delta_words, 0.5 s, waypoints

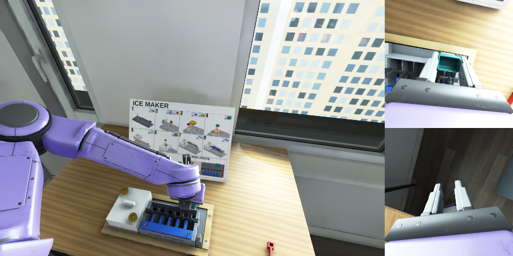R 604 407 -29, 36 93 12, 32 0 -95, 27. L -6 565 324, 7 95 30, 98 -1 -19, 44. Base. Camera 641, 0 63 78, 100 0 0

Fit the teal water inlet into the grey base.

R down 1 away 1 tipaway 0 L down 9 tipnear 1 close 10 B500500500
